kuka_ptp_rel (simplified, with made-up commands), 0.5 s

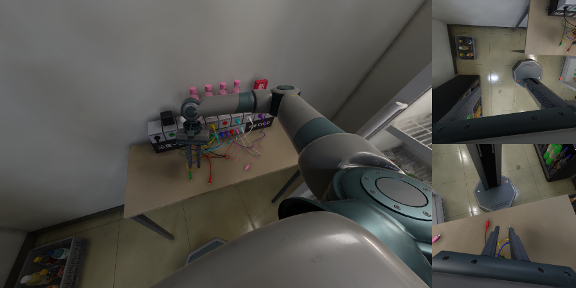R joints 74 36 -86 109 95 -85 -77, 484 -106 120, -28 16 -94, 51 86 0, 27. L joints -3 122 21 105 -50 100 -154, 406 477 505, -12 -4 -99, 3 -100 3, 128. Torso joints 814. Base. Head -27 50. Camera 124 -33 685, 58 -29 -76, -45 -89 0

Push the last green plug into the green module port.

R: PTP_REL {A1 -2.22, A2 -4.65, A3 -2.23, A4 -4.62, A5 -2.83, A6 -0.38, A7 -8.86}
L: PTP_REL {A1 0.05, A2 0.03, A3 0.01, A4 0.08, A5 0.04, A6 -0.02, A7 0.08}
